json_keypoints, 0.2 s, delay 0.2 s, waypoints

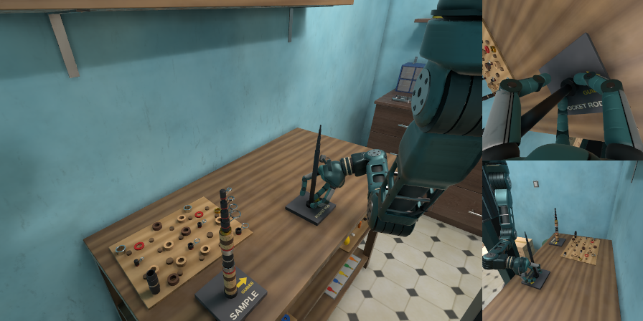R 374 -289 45, 45 32 -84, -83 -21 -52, 44, tips 0 -31 152, 26 15 152, -27 15 152. Base. Camera 110 446 625, 53 -69 -49, -80 -60 -3
{"arm": {"points": [320.7, -327.3, 145.7, 401.0, -282.4, 62.2, 347.8, -295.8, 28.6], "thumb": [0.0, -30.6, 152.2], "index": [26.1, 15.1, 152.2], "middle": [-26.6, 15.3, 152.4]}, "base": [0.0, 0.0, 0.000]}

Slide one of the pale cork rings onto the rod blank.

{"arm": {"points": [304.8, -362.0, 186.5, 386.2, -317.1, 103.6, 331.4, -331.0, 68.9], "thumb": [0.0, -30.6, 152.8], "index": [27.5, 16.0, 152.4], "middle": [-28.1, 16.0, 152.6]}, "base": [-0.2, 0.0, 0.000]}
